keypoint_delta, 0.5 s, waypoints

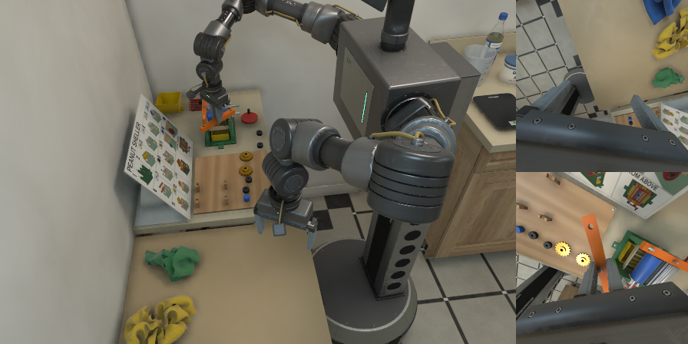R -201 877 1188, 0 100 0, -69 0 72, 17. L 22 745 544, 0 100 0, -92 -1 40, 110. Base. Camera 1059, -4 70 71, 100 6 0

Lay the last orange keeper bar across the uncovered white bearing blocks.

R524499631495500526506500476 L500500500501499500501499500 B500500500
